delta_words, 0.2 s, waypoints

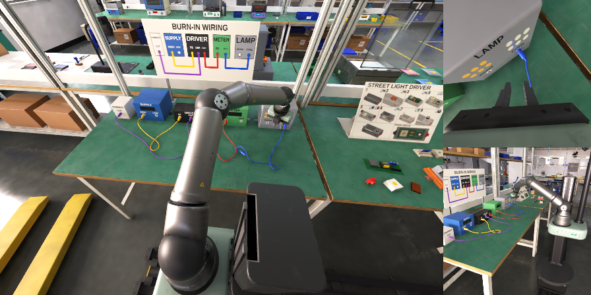R 304 567 677, 21 93 29, 79 1 -61, 26. Base. Head -84 48. Camera 661, 0 74 67, 100 0 0

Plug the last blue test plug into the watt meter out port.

R left 28 up 1 near 19 tipnear 1 cw 18 tipleft 1 B500500500 E501500
